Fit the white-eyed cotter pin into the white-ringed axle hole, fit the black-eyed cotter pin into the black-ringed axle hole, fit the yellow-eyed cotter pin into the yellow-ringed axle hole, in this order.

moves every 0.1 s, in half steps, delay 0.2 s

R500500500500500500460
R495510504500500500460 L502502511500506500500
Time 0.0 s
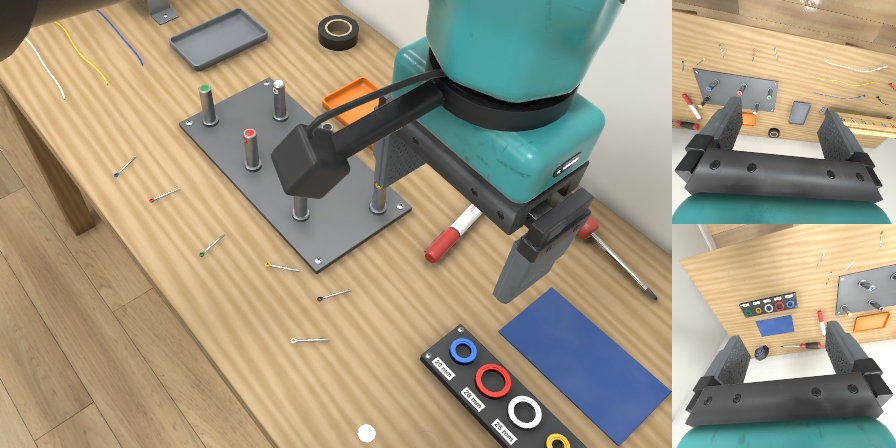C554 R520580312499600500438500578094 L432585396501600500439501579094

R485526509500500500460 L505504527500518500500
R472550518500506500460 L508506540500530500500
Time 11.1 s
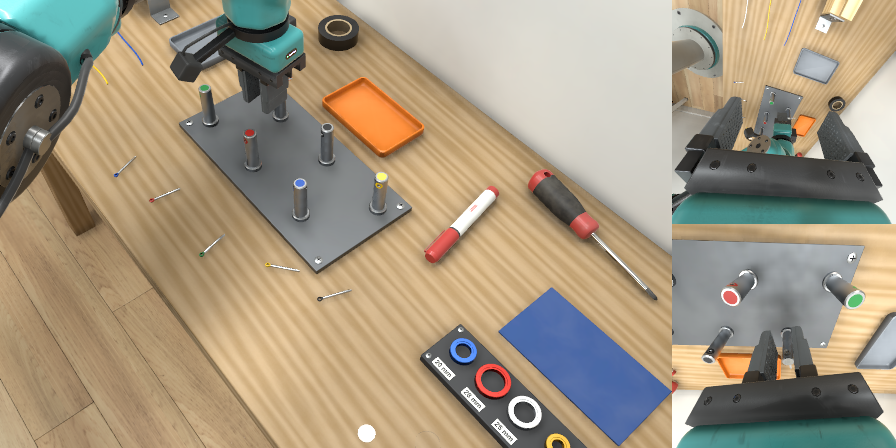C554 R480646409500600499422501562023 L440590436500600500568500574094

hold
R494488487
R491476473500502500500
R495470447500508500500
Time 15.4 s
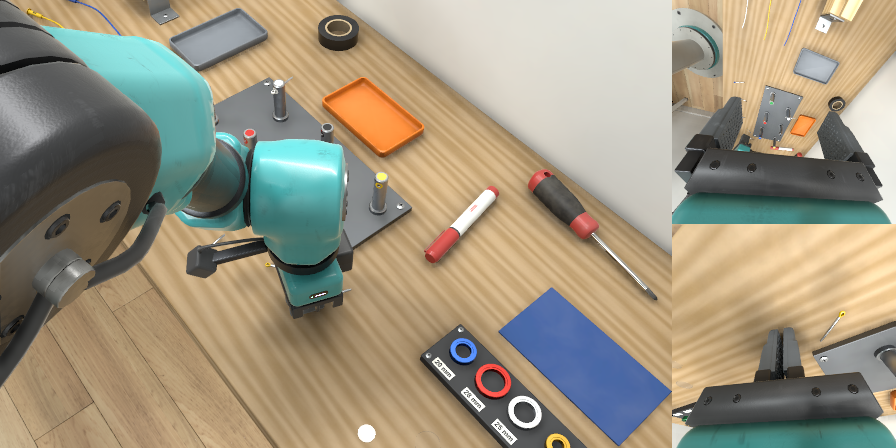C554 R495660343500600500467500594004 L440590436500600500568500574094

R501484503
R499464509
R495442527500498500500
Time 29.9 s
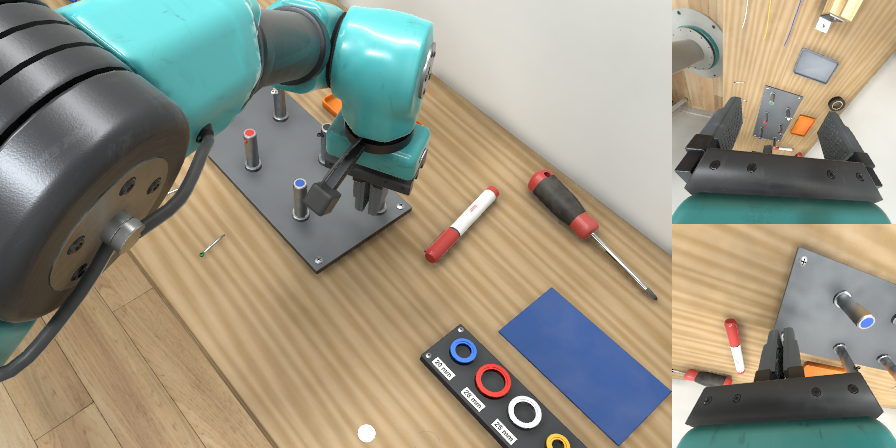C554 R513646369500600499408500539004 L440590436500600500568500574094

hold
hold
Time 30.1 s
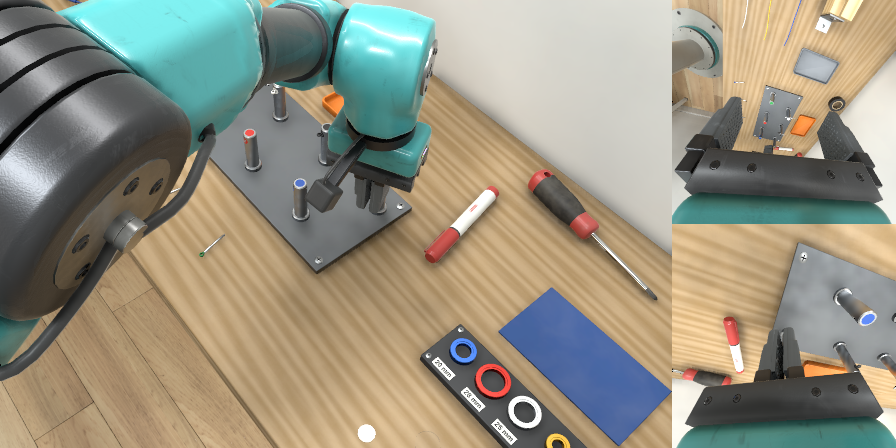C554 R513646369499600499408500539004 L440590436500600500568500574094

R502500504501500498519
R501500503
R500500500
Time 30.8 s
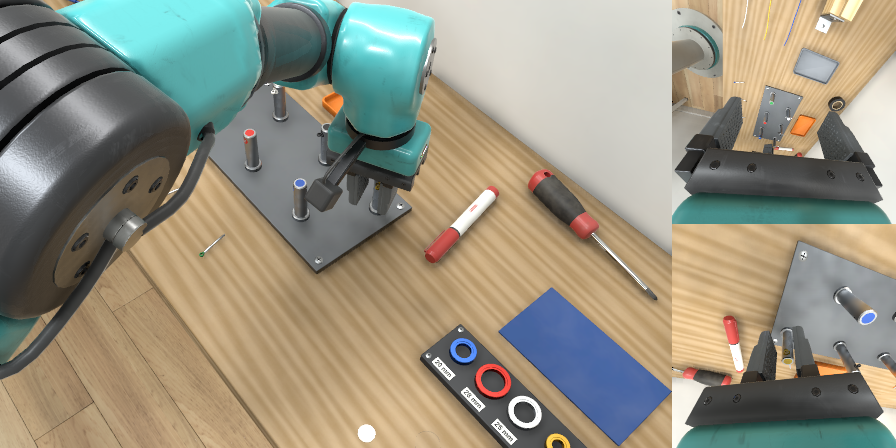C554 R513646369500600499408500539023 L440590436500600500568500574094

R496486491
R493470477
R495446464
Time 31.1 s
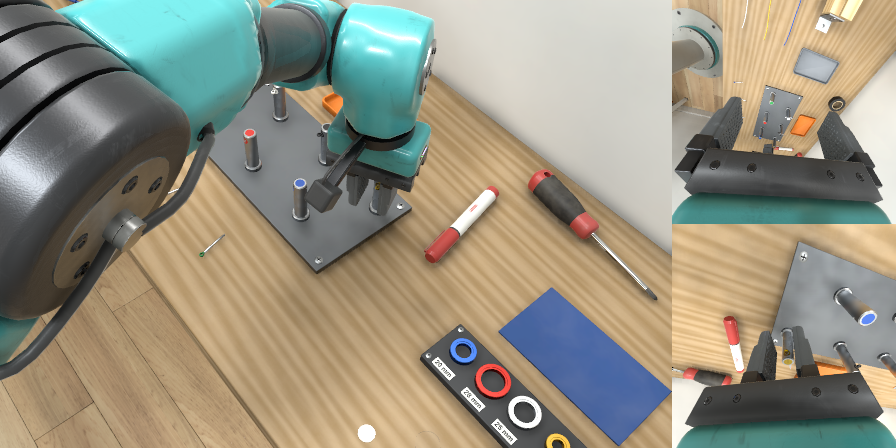C554 R513646369500600499408500539023 L440590436500600500568500574094

R499432452
R504422448
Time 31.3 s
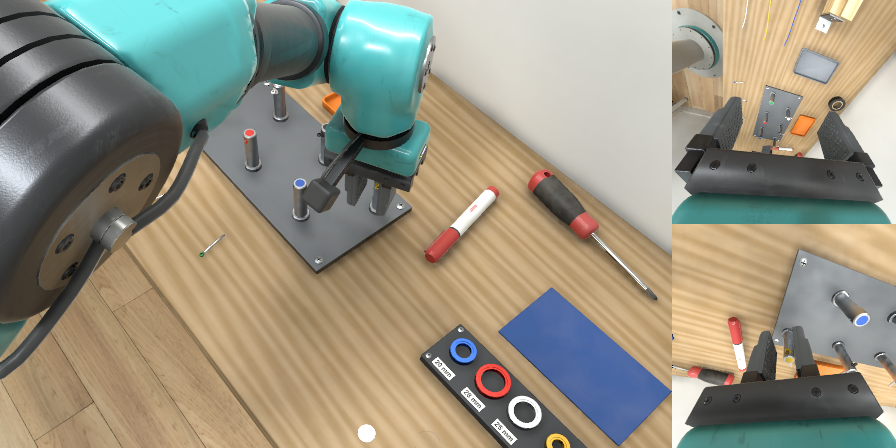C554 R512642366500600499408500539023 L440590436500600500568500574094

R507428448
R507436455
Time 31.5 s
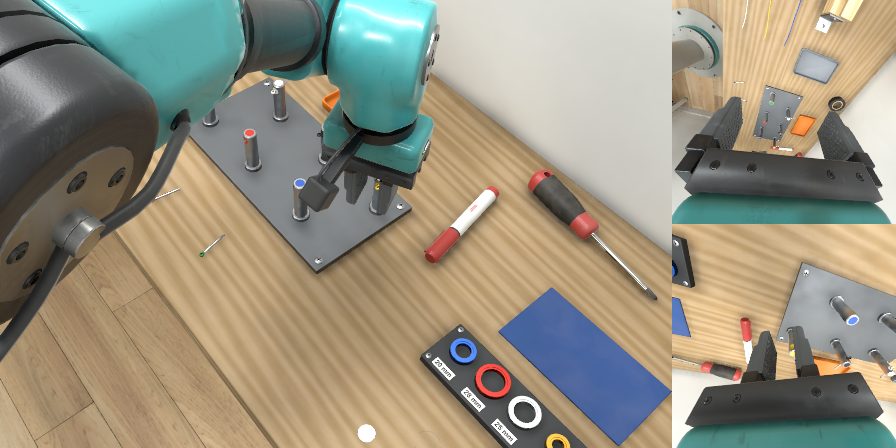C554 R512633360500600499408501539023 L440590436500600500568500574094

R508448465
R505464473
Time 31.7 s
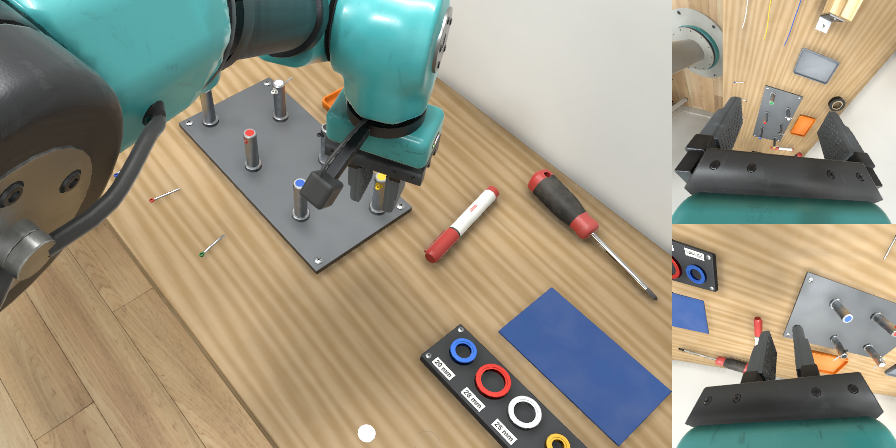C554 R513626355500600500408501539023 L440590436500600500568500574094

R505476482
R503488492
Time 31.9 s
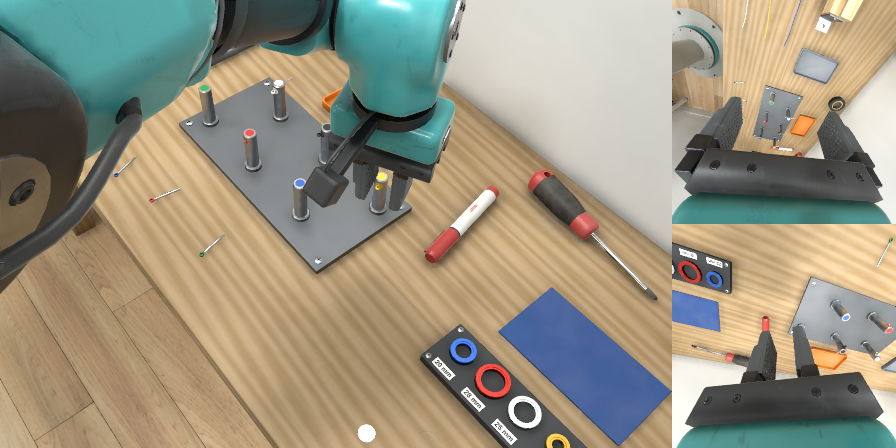C554 R514620351500600499408500539023 L440590436500600500568500574094

hold
hold
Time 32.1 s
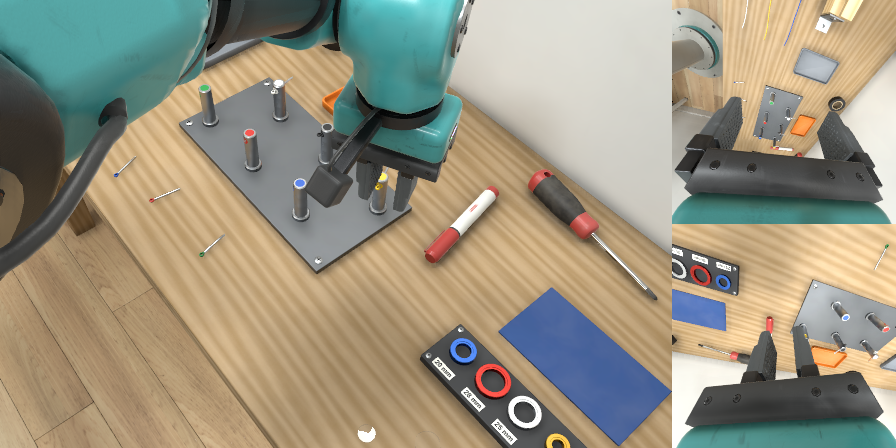C554 R514619350500600499408500539023 L440590436500600500568500574094

hold
hold
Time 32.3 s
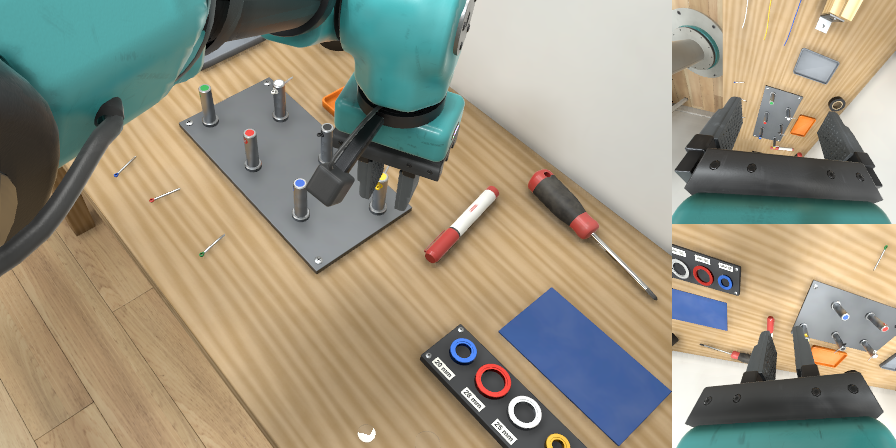C554 R514618350500600499408500539023 L440590436500600500568500574094

hold
hold
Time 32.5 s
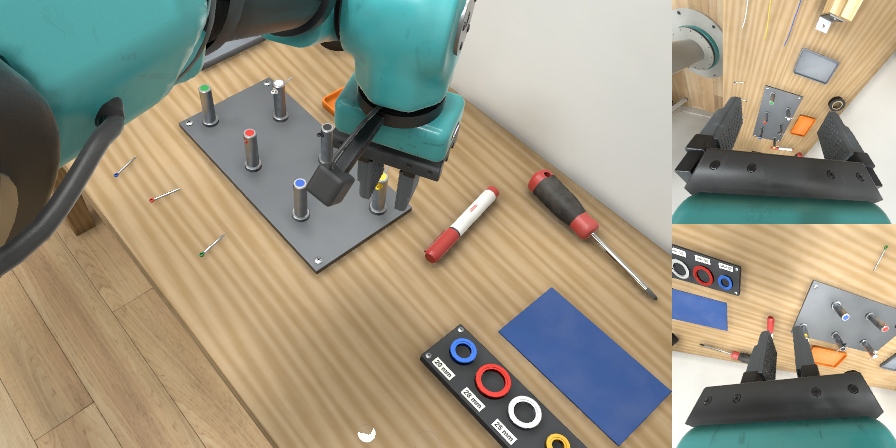C554 R514618350500600499408500539023 L440590436500600500568500574094

hold
hold
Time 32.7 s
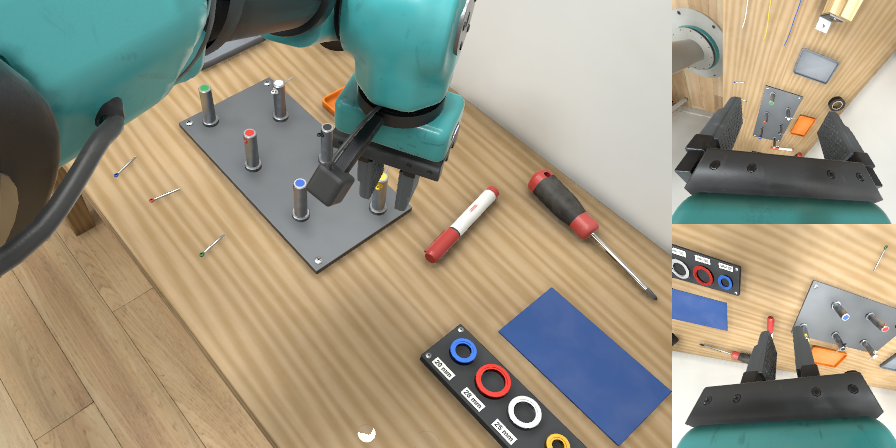C554 R514618350500600499408500539023 L440590436500600500568500574094

hold
hold
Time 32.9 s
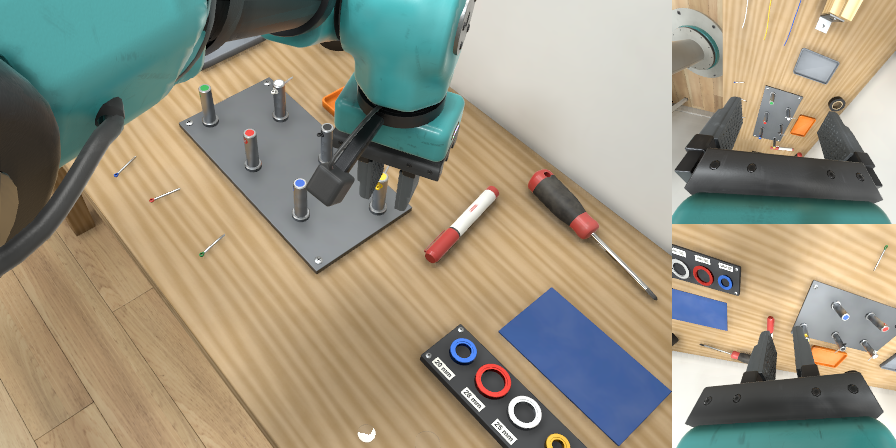C554 R514618350500600499408500539023 L440590436500600500568500574094

done
